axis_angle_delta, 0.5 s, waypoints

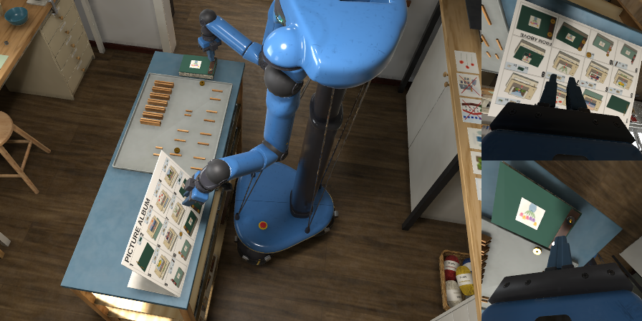R 379 -385 90, -1 0 -100, -81 -59 0, 0. L 371 422 210, 50 0 -87, 0 100 0, 22. Base. Camera 155 1089 1510, 3 -54 -84, -100 -6 1

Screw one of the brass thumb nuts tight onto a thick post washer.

right position: 2.4 7.1 -1.0; rotation: -0.05 -0.06 -1.00 23.8; gripper: 3.5
left position: 0.0 0.0 0.0
base: 0.0 0.0 0.0
